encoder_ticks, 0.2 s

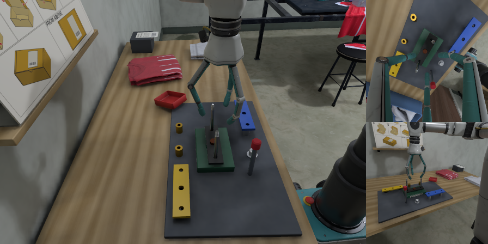R joints 100 28 -94 95 -85 88 72, 506 -15 159, 0 0 -100, -100 9 0, 70, tips 0 -41 199, 36 21 199, -35 21 199. Torso joints 316. Camera 625 473 542, -4 -77 -64, -100 8 -4
3181,2364,980,3125,1081,3054,2864,70,0,-41,199,36,21,199,-35,21,199,316

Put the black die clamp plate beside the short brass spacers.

3167,2365,972,3126,1068,3040,2864,70,0,-41,199,35,20,200,-36,21,199,316
